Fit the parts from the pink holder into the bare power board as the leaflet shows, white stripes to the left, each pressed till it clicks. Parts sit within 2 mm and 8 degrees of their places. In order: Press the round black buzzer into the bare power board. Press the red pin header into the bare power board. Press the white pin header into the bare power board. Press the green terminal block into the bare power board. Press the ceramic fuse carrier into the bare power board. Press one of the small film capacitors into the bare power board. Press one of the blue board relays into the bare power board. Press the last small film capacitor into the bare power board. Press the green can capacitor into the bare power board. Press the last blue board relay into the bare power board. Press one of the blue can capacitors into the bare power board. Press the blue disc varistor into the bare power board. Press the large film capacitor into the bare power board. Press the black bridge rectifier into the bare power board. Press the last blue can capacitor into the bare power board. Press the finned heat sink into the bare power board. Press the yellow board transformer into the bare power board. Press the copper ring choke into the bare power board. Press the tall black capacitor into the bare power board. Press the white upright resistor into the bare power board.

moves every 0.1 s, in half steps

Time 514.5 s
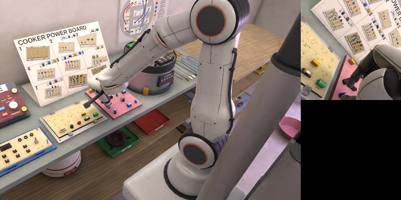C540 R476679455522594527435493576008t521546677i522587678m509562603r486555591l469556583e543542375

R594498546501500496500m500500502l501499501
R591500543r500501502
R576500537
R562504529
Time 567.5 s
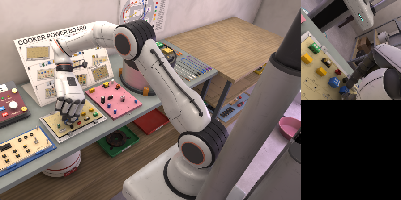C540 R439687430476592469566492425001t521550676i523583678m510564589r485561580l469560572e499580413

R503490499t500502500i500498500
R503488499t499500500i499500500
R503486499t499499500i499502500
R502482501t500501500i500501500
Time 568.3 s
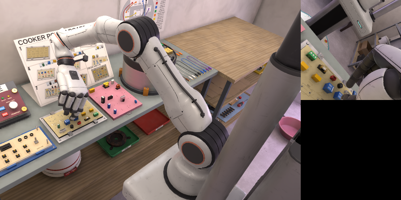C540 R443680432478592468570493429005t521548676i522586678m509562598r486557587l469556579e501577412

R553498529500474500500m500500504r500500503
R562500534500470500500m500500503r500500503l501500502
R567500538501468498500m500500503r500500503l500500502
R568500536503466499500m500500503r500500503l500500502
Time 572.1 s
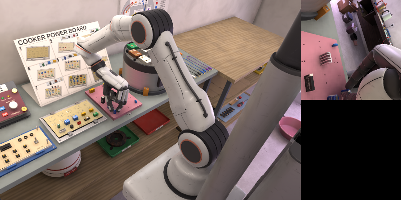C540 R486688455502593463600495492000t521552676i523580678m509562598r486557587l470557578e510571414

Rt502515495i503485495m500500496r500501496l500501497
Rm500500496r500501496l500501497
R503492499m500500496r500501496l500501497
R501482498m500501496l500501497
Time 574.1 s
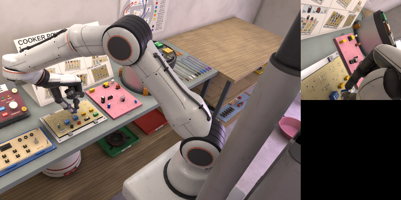C540 R442678438538592488540495592000t522553676i524580678m509564589r486561580l469559572e495568385

R441498474499450504500
R455500479500460504500
R470510484500474504500
R486522493499488502500
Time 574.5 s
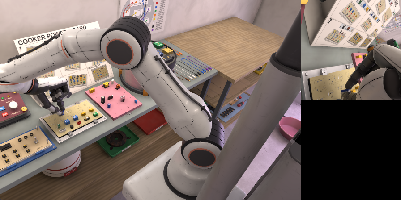C540 R431679433540592500510496599000t522553676i524580678m509564589r486561580l469559572e495567379

R496528499499496502500t503515495
R502522501
R503514499
hold
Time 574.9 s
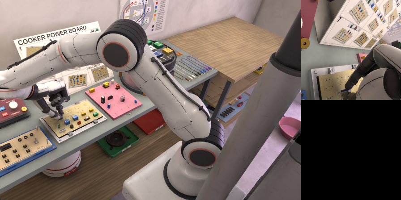C540 R430684433539592500508496600000t522553676i524580678m509564589r486561580l469559572e493569380

hold
hold
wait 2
R504498501
hold
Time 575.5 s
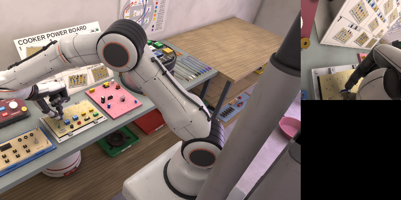C540 R430684433539592500508496600000t522553676i524580678m509564589r486561580l469559572e493569380

hold
hold
R504498501500496500500
R504500501500494500500
R504502501
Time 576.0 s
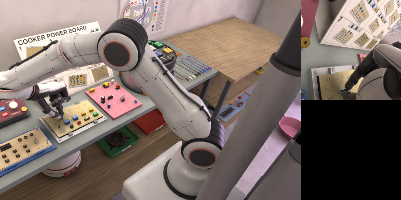C540 R431684433539592501506496600000t522553676i524580678m509564589r486561580l469559572e493568380

R502504501
R502504501
R502504501
hold
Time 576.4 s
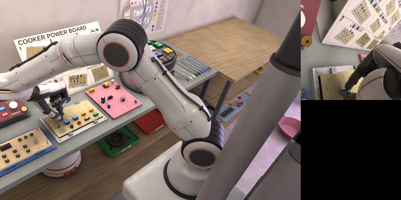C540 R431686433539592501506496600000t522553676i524580678m509564589r486561580l469559572e493569380

R503500499
R503500499
hold
hold
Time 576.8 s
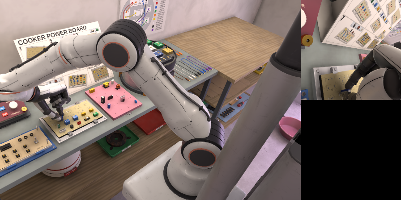C540 R431686433539592501506496600000t522553676i524580678m509564589r486561580l469559572e493569380

hold
R504502501
R504506501
R502508501
R504510501
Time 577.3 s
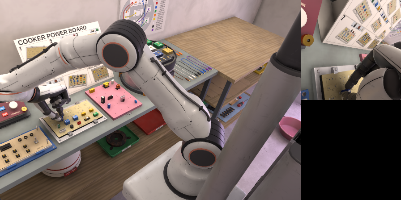C540 R430687433539592501506496600000t522553676i524580678m509564589r486561580l469559572e492569380

R504514500
R504516500
Rt505514496
hold
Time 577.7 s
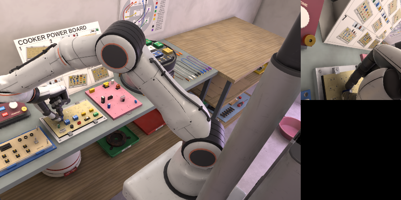C540 R430687433539592501506496600000t520553676i524580678m509564589r486561580l469559572e492570380

R508504501
R508498501
R506498500
hold
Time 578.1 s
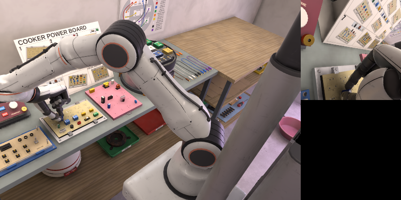C540 R430687433539592501506496600000t522552676i524579678m509564589r486561580l469559572e492569380

hold
R504506500
R504510500
R506514500
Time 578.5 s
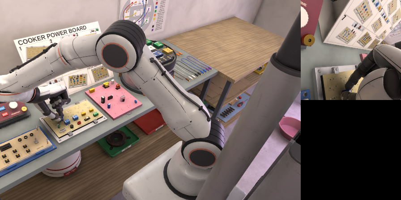C540 R430687433539592501506496600000t522552676i524579678m509564589r486561580l469559572e492569380

R506518500
R506518500500500500500
R508516501
Rt502515496i502486495
hold
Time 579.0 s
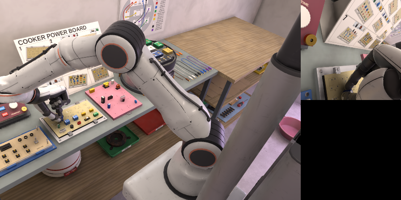C540 R430688433538592502506496600000t521553676i524578678m509564589r486561580l469559572e492570380

R508504501
R510494502
R508492501
hold
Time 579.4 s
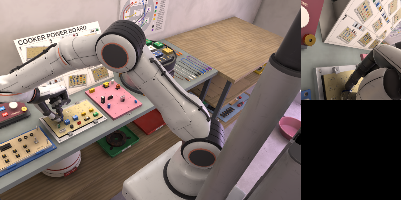C540 R430688433539592501506496600000t522552677i524578678m509564589r486561580l469559572e492569380

hold
R508492501t499511496i500490496
R507490503t499508497i500492497
R506490502t499506498i500494498
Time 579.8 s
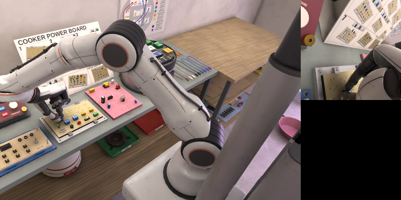C540 R430687433539592501505496600000t523551677i523578678m509564589r486561580l469559572e493569380

R506488500t499505499i500497499
R506488500t499503500i500499500
R506486500t499501500i500501500
R504482500t499500500
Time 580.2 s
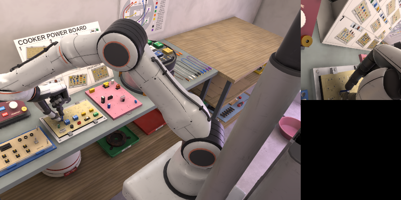C540 R431686433539592501506496600001t523550678i523580678m509564589r486561580l469559572e493568380

R504476500t499502499i500498499
R509470504500502500500t500501499i500500499
R518468509500504500500t500499499i500503500m500501504r500500504l501497503
R535476520500510500500i499504501m500498509r500499506l501497508
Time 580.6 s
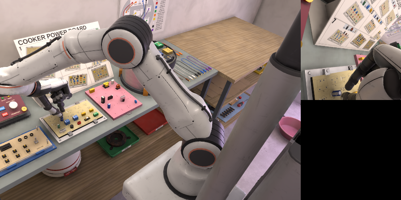C540 R432680434539592501507496600000t522551676i524579677m509565590r486561581l469558573e496565380

R555492529500516500500t499499500i499504501m500495509r500495507
R574498541500522500500m499498508r500497507
R588500550500526500500m499502505r499501505l500500502
R594498552502526501500m499501505r500501505l500500502
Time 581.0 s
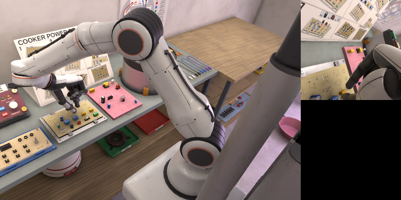C540 R447679442538593495522496597002t522550676i523583678m509562601r486558590l469556581e502561384

R597498554503528499500m500500503r500500503l500500502
R597498554501528498500l501500503
R594498552501528498500m500500501r500499501
R596498551503528499500r500499501
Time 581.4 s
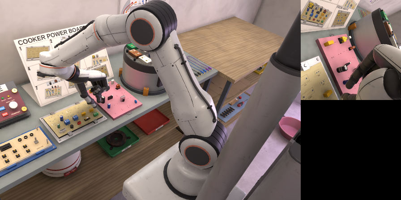C540 R467679454535593487542496590002t521550676i523583678m509562605r486558593l470556584e509558390

R596498551503528499500
R596498551503528499500
R596498553503528499500
R594498552501526496500
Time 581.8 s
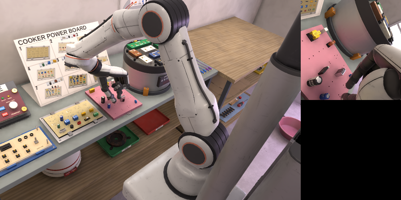C540 R488679465531593481561496579002t521550676i523583678m509562605r486557594l470556584e517556397

R591498549501526496500
R580498543503522499500
R566500535503518499500
R542510524503512497500
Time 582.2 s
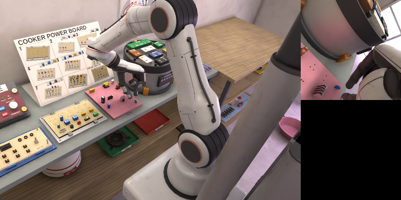C540 R505679474527593476574496567002t521550676i523583678m509562605r486557594l470556584e522556403

R523520513
R509522505501502498500
R502518501
hold
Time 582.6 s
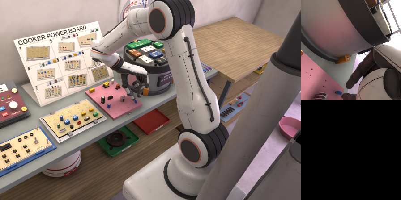C540 R508684477528593475576495565002t521550676i523583678m509562605r486557594l470556584e521559406

R503502499
R503498499
hold
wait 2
R501500498
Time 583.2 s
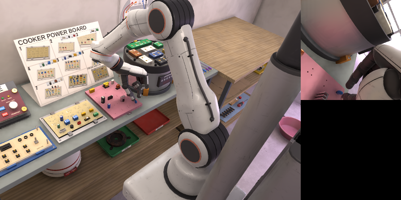C540 R508684476528593475576494565002t521550676i523583678m509562605r486557594l470556584e521559406

hold
hold
R501498498
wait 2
R503502499500498500500
R502508501
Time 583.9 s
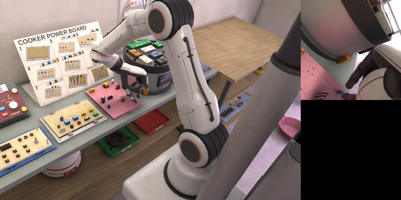C540 R508684476528593476575494565002t521550676i523583678m509562605r486557594l470556584e521559406

R500514500
R500518500
R503514499501500503500
R503510499
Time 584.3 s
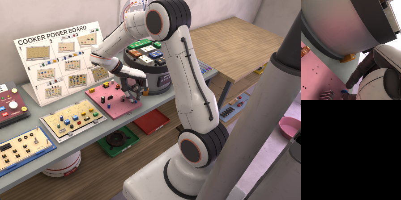C540 R507688477528593476575495566002t521550676i523583678m509562605r486557594l470556584e519560408

hold
hold
Rt500502500i500498500
Rt500504500i500496500
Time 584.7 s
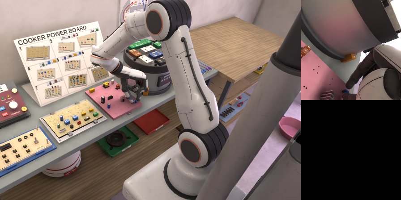C540 R508689477527593476575495566000t522551676i523582678m509562605r486557594l470556584e519560408

Rt500504500i500495500
Rt500504500i501495500
Rt500504500i501495500
Rt500499500i500498500
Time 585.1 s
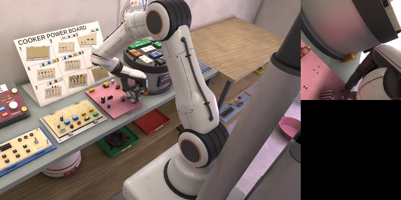C540 R507689477527593476575495566000t522554677i523578679m509562605r486557594l470556584e519560408

Rt500505498i500494497m500500499r500500499l500500499
Rt501511496i502488495m500500495r500500496l500500496
Rt502517494i503486494l501501496
Rm500500495r500500496l501501496
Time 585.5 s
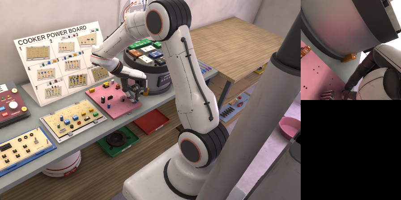C540 R507689477527593476575495566000t522555676i524576678m509562600r486557590l470556581e519560408

Rt501515495m500500496r500500496l501501497
Rm500500496r500500496l501501497
Rm500500496r500501496l500501497
Rm500500496r500501496l500501497
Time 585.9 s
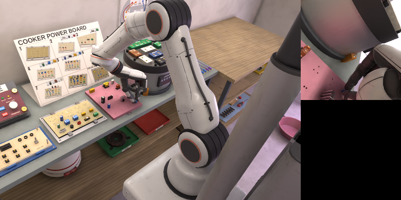C540 R507689477527593476575495566000t522556676i524576678m509562595r486558585l470558576e519560408

R503488499m500500496r499501496l500501497
R503474499t502514495m500500496r499501496l500501497
R499456497500504500500m500501496
R491446496500510500500r500502498l500501498
